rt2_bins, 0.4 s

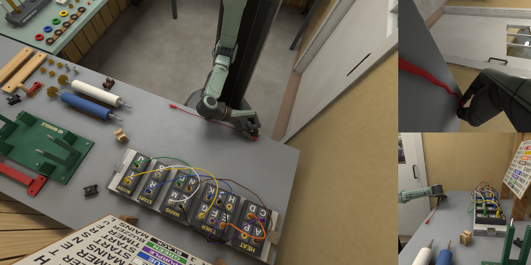R 349 295 14, 31 81 -50, -93 36 0, 1, tips 20 42 148, 21 71 150, 8 53 79, -14 51 70. Base. Camera 789 249 852, -36 -19 -91, -50 86 2

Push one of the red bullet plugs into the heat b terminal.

0 128 128 131 128 128 128 255 127 129 128 128 128 128 128 128 128 128 128 128 128 128 128
